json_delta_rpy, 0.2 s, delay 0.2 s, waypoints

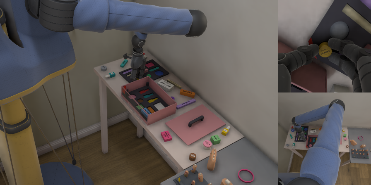R 625 -47 35, 0 0 -100, 90 44 0, 16, tips 0 -22 176, 15 16 178, -15 19 178. Camera -453 -1245 1325, 51 56 -65, 76 -65 4

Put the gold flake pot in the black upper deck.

{"arm": {"position": {"x": 0.2, "y": 0.5, "z": -3.2}, "rotation": {"roll": 0.0, "pitch": 0.1, "yaw": -0.9}, "grip": 0.01, "thumb": {"thumb_x": 0.0, "thumb_y": 6.4, "thumb_z": -2.1}, "index": {"index_x": 0.0, "index_y": -4.2, "index_z": -2.0}, "middle": {"middle_x": 0.0, "middle_y": -6.1, "middle_z": -1.9}}}
